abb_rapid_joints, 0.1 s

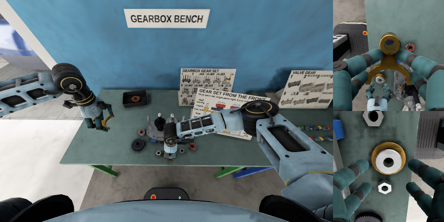R joints 75 17 -115 100 -111 65 92, 348 -20 79, -1 -1 -100, -100 1 1, 51, tips 19 -34 131, 19 34 131, -19 34 131, -19 -34 131. L joints 111 72 -109 125 -85 87 51, 392 272 320, 1 0 -100, 100 0 1, 15, tips 19 16 129, 19 -14 128, -19 -37 131, -19 38 131. Torso joints 854. Base. Head 0 52. Camera 129 2 728, 62 0 -78, 0 -100 0
T_ROB_R: MoveAbsJ [74.5,16.9,-114.9,100.0,-111.3,65.2,91.6], vmax, fine, tool0;
T_ROB_R: g_MoveTo 51.1;
T_ROB_R: Set_thumb [19.0,-33.7,130.7];
T_ROB_R: Set_index [18.6,33.6,130.9];
T_ROB_R: Set_middle [-18.6,33.9,130.6];
T_ROB_R: Set_ring [-18.6,-33.6,130.7];
T_ROB_L: MoveAbsJ [111.2,72.4,-109.1,124.7,-84.5,87.1,51.2], vmax, fine, tool0;
T_ROB_L: g_MoveTo 14.7;
T_ROB_L: Set_thumb [18.8,16.4,128.6];
T_ROB_L: Set_index [18.6,-14.5,128.2];
T_ROB_L: Set_middle [-18.6,-36.9,131.0];
T_ROB_L: Set_ring [-18.6,38.2,131.0];
Set_torso [853.9];
Set_base [0.0,0.0,0.0];
Set_head [0.1,51.5];

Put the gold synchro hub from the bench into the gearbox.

T_ROB_R: MoveAbsJ [72.6,16.0,-115.9,97.8,-113.1,63.6,91.6], vmax, fine, tool0;
T_ROB_R: g_MoveTo 51.4;
T_ROB_R: Set_thumb [19.0,-33.9,130.8];
T_ROB_R: Set_index [18.6,33.8,130.6];
T_ROB_R: Set_middle [-18.6,34.2,130.6];
T_ROB_R: Set_ring [-18.6,-33.9,130.8];
T_ROB_L: g_MoveTo 0.1;
T_ROB_L: Set_thumb [18.8,13.8,127.3];
T_ROB_L: Set_index [18.6,-10.5,127.0];
T_ROB_L: Set_middle [-18.6,-14.2,126.1];
T_ROB_L: Set_ring [-18.6,15.8,127.0];
Set_base [-0.2,-0.1,0.0];
